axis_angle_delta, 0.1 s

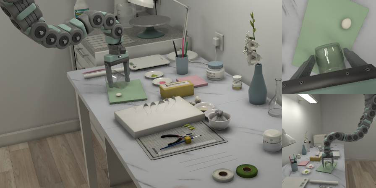R 585 190 40, 1 -4 -100, -93 -38 1, 89. Base. Camera 42 -1822 829, 28 88 -38, 94 -33 -7

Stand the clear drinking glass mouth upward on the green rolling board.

position: 0.0 -0.1 0.0; rotation: -0.91 -0.41 0.00 9.6
base: 0.0 0.0 0.0
